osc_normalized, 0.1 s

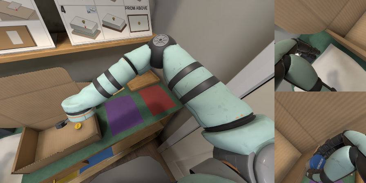R 439 97 122, 0 0 -100, 99 15 0, 22, tips 13 20 104, 17 54 105, 3 56 105. L 346 441 119, 0 0 -100, -100 0 0, 81, tips 13 10 103, 18 -89 104, 3 -89 105. Base. Head -20 40. Camera 150 -27 543, 61 -27 -74, -34 -94 5

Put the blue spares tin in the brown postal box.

[0.007, 0.105, -0.052, 0.006, 0.000, -0.010, 0.81, 0.000, 0.000, 0.000, 0.000, 0.000, 0.000, 0.000, 0.000, 0.000, 0.000, 0.000, 0.000, 0.000, 0.000, 0.000, -1.00, 0.000, 0.000, 0.000, 0.000, 0.000, 0.000, 0.000, 0.000, 0.000, 0.000, 0.000, 0.000, 0.000, 0.000]
